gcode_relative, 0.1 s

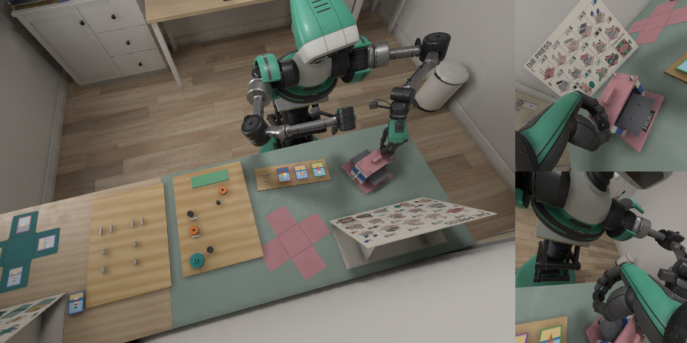R 392 -9 203, 0 0 -100, -81 59 0, 16, tips 14 32 124, 24 62 125, 5 64 125, -10 43 56, -22 42 51. L 481 193 123, -1 2 -100, -98 20 1, 18, tips 16 -30 124, 24 -62 125, 7 -64 125, -10 -41 57, -21 -40 52. Base. Camera 886 -415 1021, -43 7 -90, 24 97 -4

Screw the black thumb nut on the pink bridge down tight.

T1 G91 G1 X0.0 Y0.0 Z0.0 A0.0 B0.0 C0.0 S1.1
T2 G91 G1 X-0.3 Y0.4 Z0.0 A0.3 B0.2 C-10.7 S3.0
T2 M100 (thumb) 0.0 -0.7 -0.9
